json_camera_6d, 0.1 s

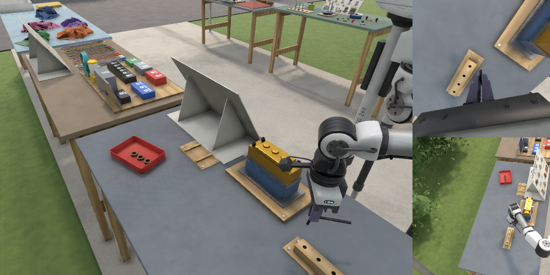R 257 183 651, 3 82 57, 15 -57 81, 5. Base. Camera 639, 0 -82 -58
{"arm": {"position": [0.257, 0.183, 0.651], "rotation": [-0.988, -0.062, 0.141, 0.151, -0.571, 0.807], "gripper": 0.005}, "base": [0.000, 0.000, 0.000]}

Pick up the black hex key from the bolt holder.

{"arm": {"position": [0.260, 0.122, 0.670], "rotation": [-0.990, -0.010, 0.138, 0.118, -0.578, 0.807], "gripper": 0.000}, "base": [0.000, 0.000, 0.000]}
